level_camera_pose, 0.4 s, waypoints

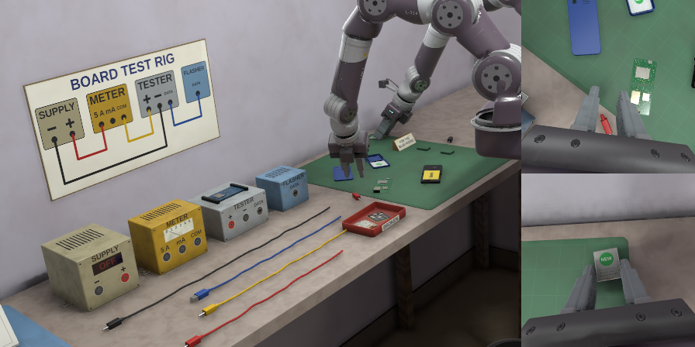R 306 668 2134, -47 81 35, 60 0 80, 36. L 168 630 1712, 13 89 43, 95 1 -30, 28. Base. Camera 686, -4 33 94, 99 12 0
R577667784453581535560500580036 L542657678513589543595501470028 B500500500

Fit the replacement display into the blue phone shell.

R576661782454581536562500579034
